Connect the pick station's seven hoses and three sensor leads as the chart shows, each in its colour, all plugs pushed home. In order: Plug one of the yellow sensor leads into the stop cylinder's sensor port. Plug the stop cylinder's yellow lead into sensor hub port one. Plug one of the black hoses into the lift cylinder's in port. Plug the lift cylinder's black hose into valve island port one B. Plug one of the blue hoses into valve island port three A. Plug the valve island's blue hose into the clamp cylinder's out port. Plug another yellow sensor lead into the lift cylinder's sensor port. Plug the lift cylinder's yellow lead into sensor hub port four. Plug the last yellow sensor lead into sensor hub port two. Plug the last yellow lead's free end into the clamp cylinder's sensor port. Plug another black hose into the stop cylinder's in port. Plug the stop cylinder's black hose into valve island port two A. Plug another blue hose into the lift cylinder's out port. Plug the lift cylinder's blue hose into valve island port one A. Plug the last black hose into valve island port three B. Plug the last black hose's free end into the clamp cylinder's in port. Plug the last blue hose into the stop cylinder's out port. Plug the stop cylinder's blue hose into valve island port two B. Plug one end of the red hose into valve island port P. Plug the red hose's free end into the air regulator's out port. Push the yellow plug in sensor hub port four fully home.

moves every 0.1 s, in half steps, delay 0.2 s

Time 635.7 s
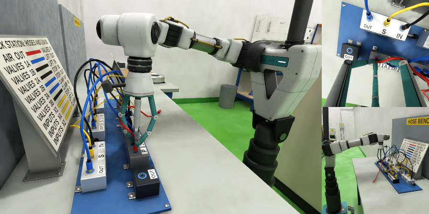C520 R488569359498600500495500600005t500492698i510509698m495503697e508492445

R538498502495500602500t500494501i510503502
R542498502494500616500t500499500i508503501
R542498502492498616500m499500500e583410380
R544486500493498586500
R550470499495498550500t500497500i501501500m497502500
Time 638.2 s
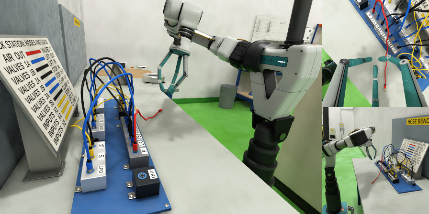C520 R509546421479596480431500573023t500482699i516509699m484509699e524482520

R475560633523452485500e554560575
R477582623523456487500e549556563
R480600615523458489500
R482606607520460493500
R485604587516468495500
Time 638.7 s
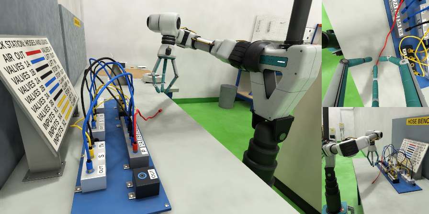C520 R505556450495599490411500545023t500482699i516509699m484509699e536494539

R492596566512476497500
R496580538508486498500
R499562518506492500500
R500538506
hold
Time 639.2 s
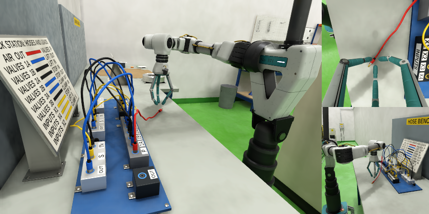C520 R503576466500600499404500528023t500482699i516509699m484509699e542503546

hold
hold
hold
R507496510500508500500
R511496519500516500500
R513496525500520500500
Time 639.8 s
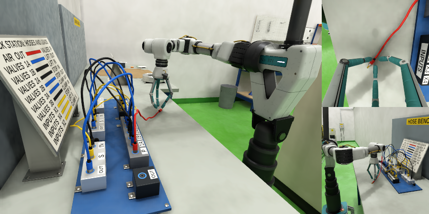C520 R502580467500600500404500527023t500482699i516509699m484509699e542504546

R511496523500518500500
R507496514500512500500
hold
hold
R502498498
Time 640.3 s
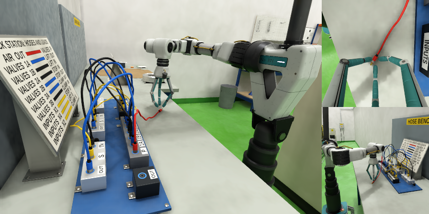C520 R504580471500600500407500537023t500482699i516509699m484509699e546505549

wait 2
R502506498t500498500i502501500m498501500
R504516500
R504524500i501501500
R504528500
R504528500
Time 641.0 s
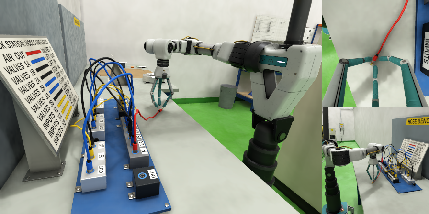C520 R504580471500600500407500538027t500480699i517510700m483510699e546505549

R502524500
R502520500
R502514498500502500500
R502508498
hold
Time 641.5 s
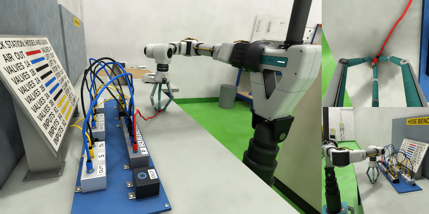C520 R504586471500600500407500538027t500480699i517510700m483510699e546507549

hold
hold
Rt500502500i498499500m502499500
Rt500504500i496498500m504498500
Rt500504500
Rt500504500i497498500m504498500
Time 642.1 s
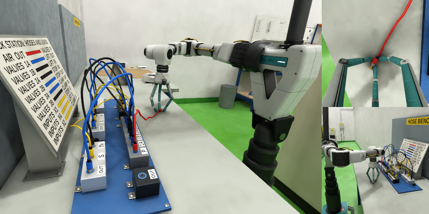C520 R504587471500600500408500539027t500480699i517510699m482510699e546507549

Rt500504500i497498500m503498500
Rt500499500i497498500m504498500
Rt500503499i497498499m503498499
Rt500509497i490494496m510494496
Rt500516494i483490493m516490493
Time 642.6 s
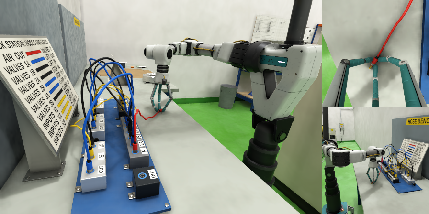C520 R504587471500600500408500539018t500484700i513508699m487508699e546507549

Rt500517494i482488492m515490493
R502500498502500498500t500517494i486487493m509490496
R500498496514500495500t500515495i492487495m506489496e465482472
R499498490531498488500i493487495m506488496
R497496488543498484500t500515495i494486496m506487496
